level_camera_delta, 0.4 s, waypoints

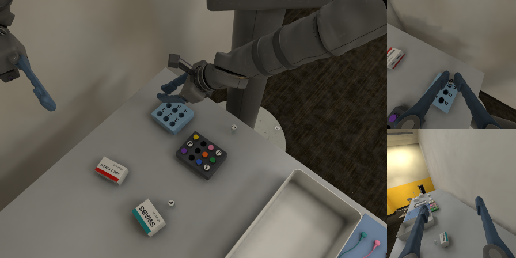R -334 427 252, 40 7 -91, -91 7 -40, 124. L -114 698 482, -68 69 25, 34 0 94, 12. Camera 790, -4 88 47, 100 5 0

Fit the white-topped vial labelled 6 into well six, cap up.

R500500500 L499503501500500500488
